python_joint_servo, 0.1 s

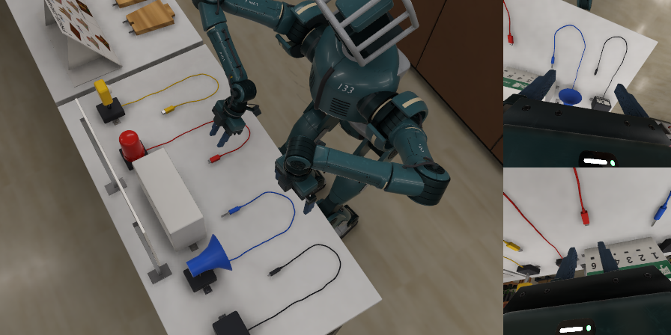R joints 121 35 -127 128 69 -64 101, 437 -141 121, 47 -4 -88, 7 100 0, 40. L joints 137 44 -113 97 -57 98 -132, 427 222 327, 0 0 -100, 0 100 0, 110. Torso joints 323. Base. Camera 861 633 1557, -28 -38 -88, -82 58 1
right.servo_j([2.113, 0.608, -2.208, 2.228, 1.210, -1.111, 1.760])
right.gripper.move(0.040)
left.servo_j([2.387, 0.769, -1.973, 1.690, -0.990, 1.705, -2.299])
left.gripper.move(0.110)
torso.move(0.323)
base.move(0.000, 0.000, 0.000)

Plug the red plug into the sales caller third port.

right.servo_j([2.017, 0.597, -2.222, 2.214, 1.043, -1.125, 1.847])
left.servo_j([2.387, 0.770, -1.973, 1.692, -0.990, 1.704, -2.298])
